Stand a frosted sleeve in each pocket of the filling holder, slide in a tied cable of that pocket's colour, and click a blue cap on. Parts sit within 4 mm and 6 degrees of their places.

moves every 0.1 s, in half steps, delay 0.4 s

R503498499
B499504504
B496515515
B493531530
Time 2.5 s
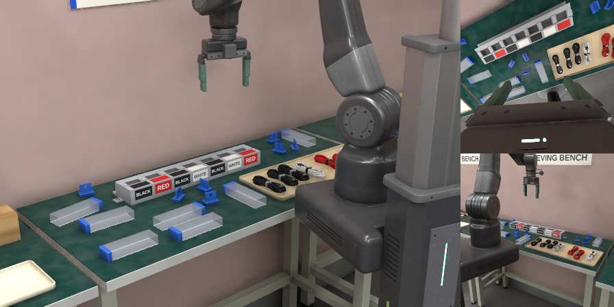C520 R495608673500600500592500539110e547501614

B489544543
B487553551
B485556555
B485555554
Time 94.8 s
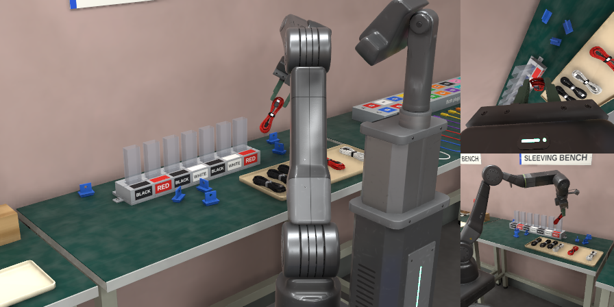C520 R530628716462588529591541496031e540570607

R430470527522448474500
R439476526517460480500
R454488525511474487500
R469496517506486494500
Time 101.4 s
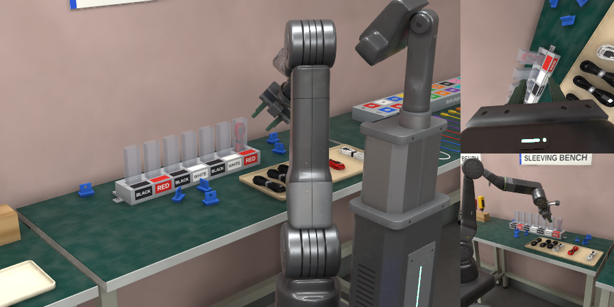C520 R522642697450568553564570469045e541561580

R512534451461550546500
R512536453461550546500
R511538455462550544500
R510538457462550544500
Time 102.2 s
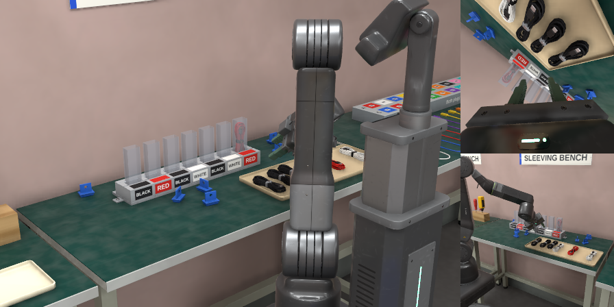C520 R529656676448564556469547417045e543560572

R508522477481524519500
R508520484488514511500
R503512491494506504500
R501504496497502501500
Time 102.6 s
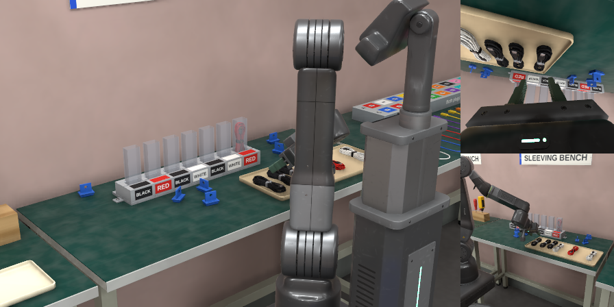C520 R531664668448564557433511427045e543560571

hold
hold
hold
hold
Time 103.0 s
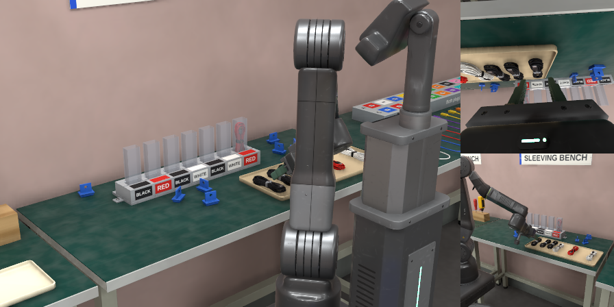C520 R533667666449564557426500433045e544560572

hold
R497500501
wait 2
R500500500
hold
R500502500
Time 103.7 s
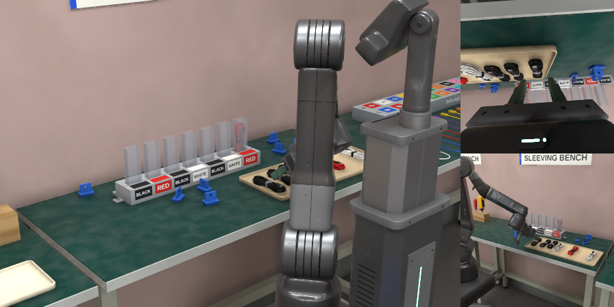C520 R533668666449564557426500433045e544560572

R500516500
R502530501
R502540501
R501542498
R501532498
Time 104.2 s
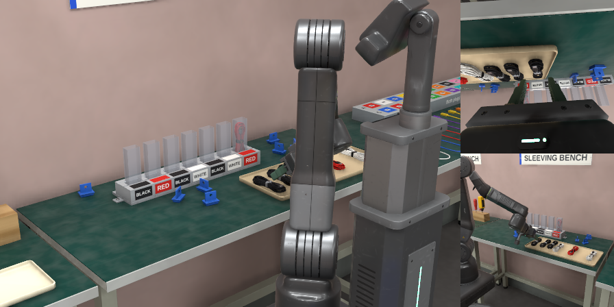C520 R533668666449564557426500433045e544560574

R500518500
R500508500
hold
R499500497
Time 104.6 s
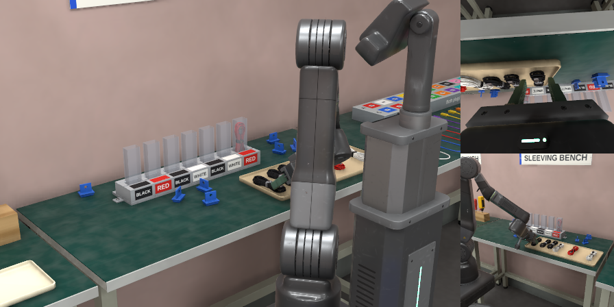C520 R533677666449564557426500433045e546561582

R499500497500498500478
hold
R500498500500500500500
hold
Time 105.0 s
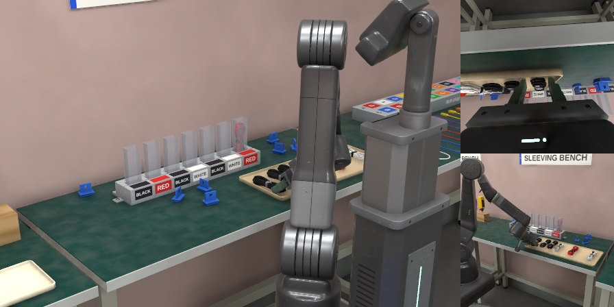C520 R533678666449564557426500433045e547562583

hold
R498500499
hold
R498500499500500500491
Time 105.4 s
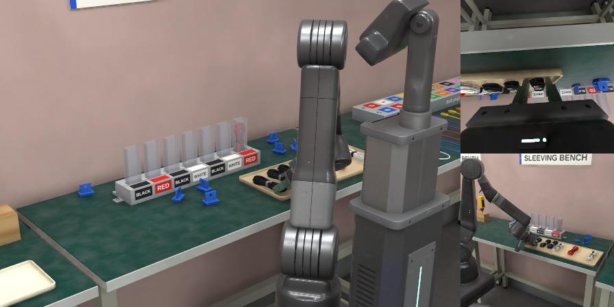C520 R533678666448564556426500433031e547562583

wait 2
R501478498
R499456497501498498500
R484446497509488492500
R470446496517476487500
R450448492522460480500
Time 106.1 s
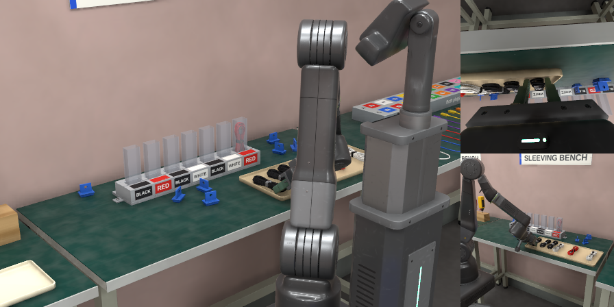C520 R533677666448564556426500433031e546561582

R437450487524448472500
R429452486525440468500
R424454487525438468500
R424456487525438470500
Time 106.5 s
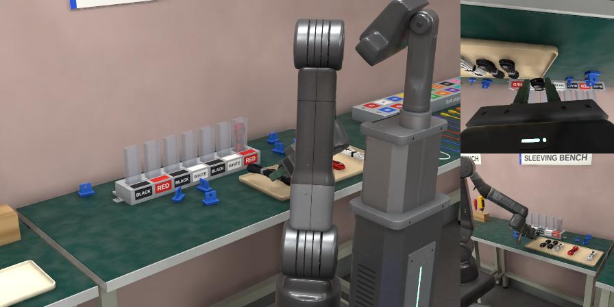C520 R527666665445564554440514421031e543560571

R424456487527436471500
R424456489529436472500
R422458488529436472500
R422458488529438472500
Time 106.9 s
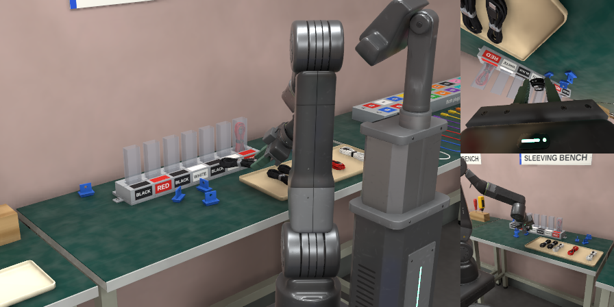C520 R511656662439569540486540409031e541559564

R421458490529438472500
R420456492529438472500
R420458494530438472500
R419456496530438472500
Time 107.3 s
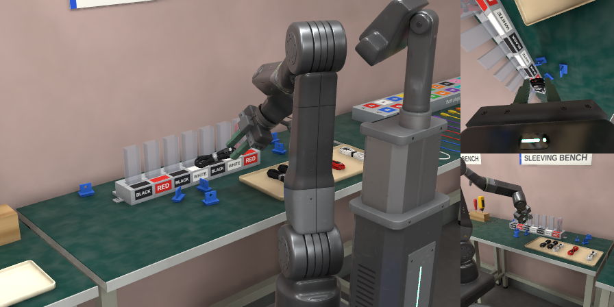C520 R495647660440575526537555425031e540559562

R417456497532438473500
R413456500532438473500
R411454502533440471500
R408454505536442470500
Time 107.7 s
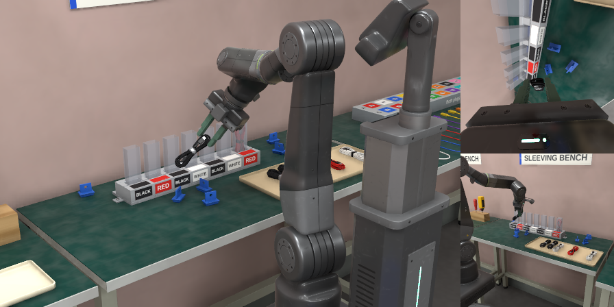C520 R480639658446582518572556460031e539559564

R404452508536442470500
R401452513536444470500
R401456517535448472500
R410464522532458475500
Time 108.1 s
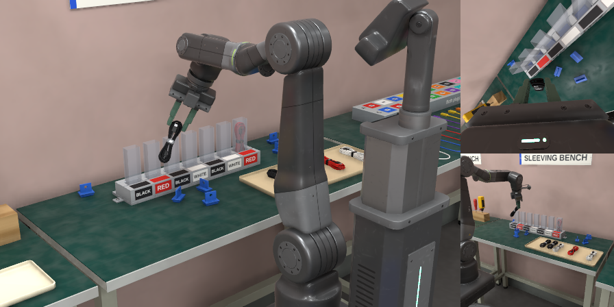C520 R458628659459590517591538517031e531560571

R425474523525470481500
R446488522515482488500
R467498516506492496500
R486500510503498499500
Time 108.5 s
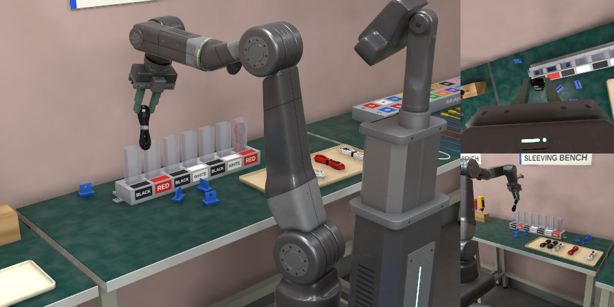C520 R437619662471592527582509557031e516563578

hold
R503498499
hold
hold
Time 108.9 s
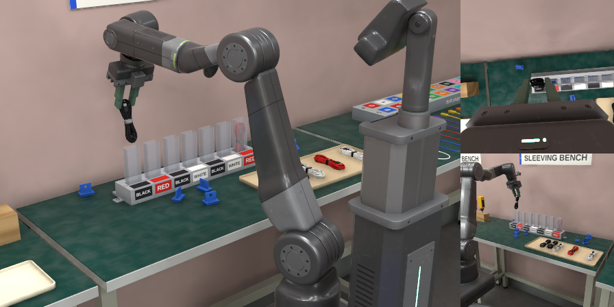C520 R428617666474591531577500564031e509566582

hold
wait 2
R505496497
hold
hold
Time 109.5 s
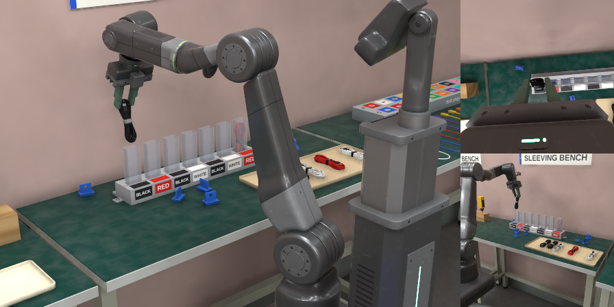C520 R429617666474591531577500564031e509566582

hold
R501508503499500502500
R501516504499500504500
R500516506
R498512506
R496508505
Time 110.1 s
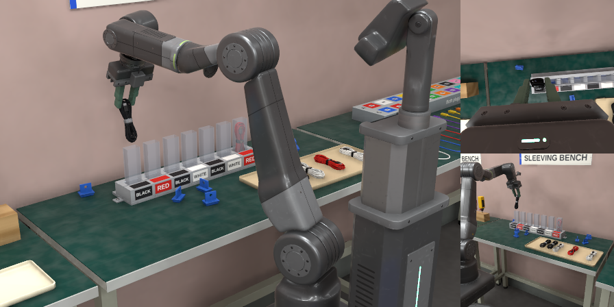C520 R429617666474591531577500564031e509566582

R494504504
R497504501501500503500
R503506497504500506500
R513510487513500511500
